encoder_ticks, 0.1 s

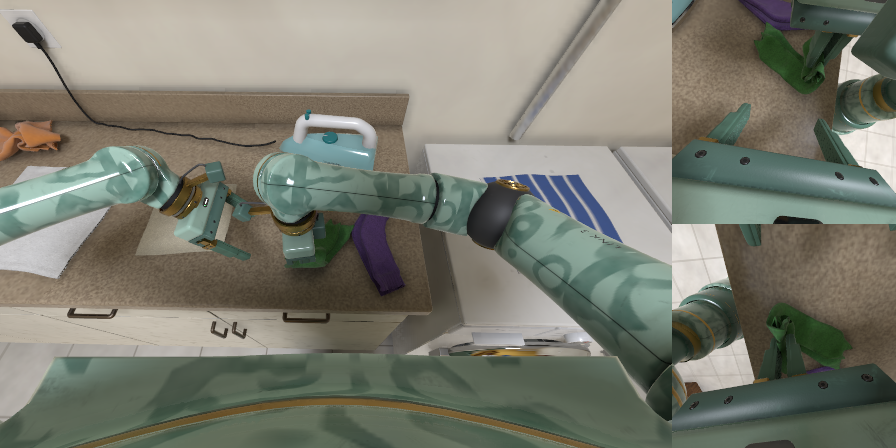R joints 61 2 -82 95 103 -123 33, 335 64 977, -3 0 -100, 99 14 -3, 9. L joints 54 62 -72 116 109 -66 -29, 373 177 997, 0 -57 -82, -100 1 -1, 89. Torso joints 437. Base. Head 0 58. Camera 105 0 1459, 53 0 -85, 0 -100 0
2746,2067,1119,3129,3216,651,2426,9,2668,2755,1226,3368,3292,1299,1715,89,437,0,0,2048,2048,2709

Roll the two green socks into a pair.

2721,2065,1112,3116,3205,669,2423,5,2668,2755,1226,3368,3292,1299,1716,89,437,0,0,2048,2047,2708
